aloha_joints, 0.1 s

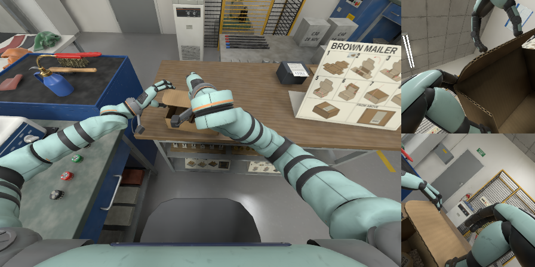R joints 56 13 -41 126 41 -128 93, 468 28 1061, 49 11 -87, 84 20 50, 58, tips 13 4 105, 18 74 105, 4 75 105. L joints 37 62 -42 111 45 8 19, 527 121 997, 51 -67 -54, -38 38 -84, 60, tips 13 -3 105, 17 -76 105, 3 -75 105. Torso joints 243. Base. Head 0 50. Camera 133 2 1354, 53 0 -85, 0 -100 0
[0.637, 1.076, -0.740, 1.935, 0.788, 0.146, 0.323, 0.74, 0.013, -0.003, 0.105, 0.017, -0.076, 0.105, 0.003, -0.075, 0.105, 0.984, 0.228, -0.724, 2.200, 0.719, -2.229, 1.628, 0.72, 0.013, 0.004, 0.105, 0.018, 0.074, 0.105, 0.004, 0.075, 0.105, 0.243, 0.000, 0.000, 0.000, 0.000, 0.879]

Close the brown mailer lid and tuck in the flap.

[0.637, 1.076, -0.741, 1.933, 0.786, 0.149, 0.322, 0.72, 0.013, -0.004, 0.105, 0.018, -0.074, 0.105, 0.003, -0.074, 0.105, 0.969, 0.249, -0.770, 2.180, 0.665, -2.160, 1.631, 0.71, 0.013, 0.004, 0.104, 0.018, 0.074, 0.105, 0.004, 0.074, 0.105, 0.243, 0.000, 0.000, 0.000, -0.001, 0.879]
